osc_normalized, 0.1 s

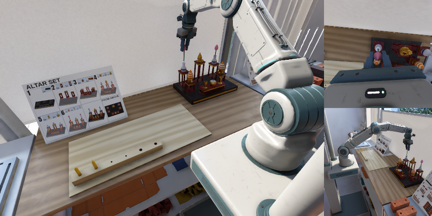R 764 -108 283, 20 3 -98, 18 -98 0, 23. Base. Camera -99 413 587, 74 -30 -60, -41 -91 -6

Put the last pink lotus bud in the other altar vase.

[0.003, -0.003, -0.021, 0.000, 0.000, 0.000, 0.60, 0.000, 0.000, 0.000]
